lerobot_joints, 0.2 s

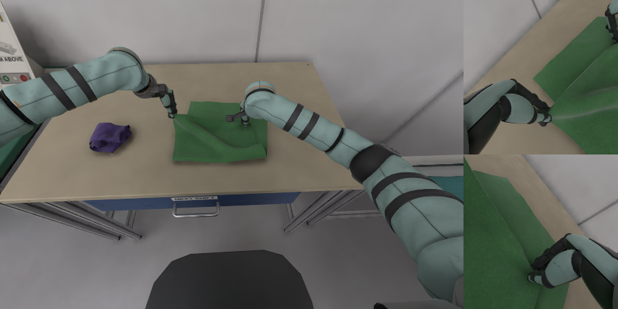R joints 60 30 -48 88 57 -93 82, 593 -75 149, 0 0 -100, 100 7 0, 1, tips 12 28 105, 18 41 105, 3 42 107. L joints 76 55 -66 87 96 -73 62, 586 162 203, -24 -13 -96, -96 20 21, 0, tips 13 -36 105, 19 -44 106, 4 -34 103. Torso joints 238. Base. Head -3 49. Camera 139 -3 630, 55 -3 -83, -5 -100 1
{"right_j1.pos": 60.2, "right_j2.pos": 30.1, "right_j3.pos": -48.5, "right_j4.pos": 87.9, "right_j5.pos": 56.5, "right_j6.pos": -92.5, "right_j7.pos": 81.7, "right_grip.pos": 1, "right_thumb_x.pos": 12.4, "right_thumb_y.pos": 28.2, "right_thumb_z.pos": 105.3, "right_index_x.pos": 17.8, "right_index_y.pos": 41.2, "right_index_z.pos": 105.2, "right_middle_x.pos": 3.3, "right_middle_y.pos": 42.0, "right_middle_z.pos": 106.8, "left_j1.pos": 76.1, "left_j2.pos": 54.6, "left_j3.pos": -65.8, "left_j4.pos": 86.7, "left_j5.pos": 95.6, "left_j6.pos": -72.5, "left_j7.pos": 62.0, "left_grip.pos": 0, "left_thumb_x.pos": 12.6, "left_thumb_y.pos": -36.4, "left_thumb_z.pos": 105.4, "left_index_x.pos": 19.2, "left_index_y.pos": -44.5, "left_index_z.pos": 106.2, "left_middle_x.pos": 3.9, "left_middle_y.pos": -33.7, "left_middle_z.pos": 102.5, "t1.pos": 237.7, "forward.pos": 0.0, "left.pos": 0.0, "turn_left.pos": 0.0, "pan.pos": -2.9, "tilt.pos": 48.7}

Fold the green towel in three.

{"right_j1.pos": 60.3, "right_j2.pos": 30.5, "right_j3.pos": -48.2, "right_j4.pos": 88.4, "right_j5.pos": 57.0, "right_j6.pos": -93.0, "right_j7.pos": 81.8, "right_grip.pos": 0, "right_thumb_x.pos": 15.7, "right_thumb_y.pos": 56.8, "right_thumb_z.pos": 92.4, "right_index_x.pos": 15.5, "right_index_y.pos": 24.0, "right_index_z.pos": 96.1, "right_middle_x.pos": 4.1, "right_middle_y.pos": 30.4, "right_middle_z.pos": 100.6, "left_j1.pos": 76.3, "left_j2.pos": 54.5, "left_j3.pos": -65.9, "left_j4.pos": 86.8, "left_j5.pos": 95.7, "left_j6.pos": -72.7, "left_j7.pos": 62.3, "left_grip.pos": 0, "left_thumb_x.pos": 15.9, "left_thumb_y.pos": -64.7, "left_thumb_z.pos": 92.0, "left_index_x.pos": 15.7, "left_index_y.pos": -23.3, "left_index_z.pos": 95.4, "left_middle_x.pos": 4.4, "left_middle_y.pos": -30.1, "left_middle_z.pos": 100.2, "t1.pos": 237.7, "forward.pos": 0.0, "left.pos": -0.1, "turn_left.pos": 0.0, "pan.pos": -3.0, "tilt.pos": 48.8}
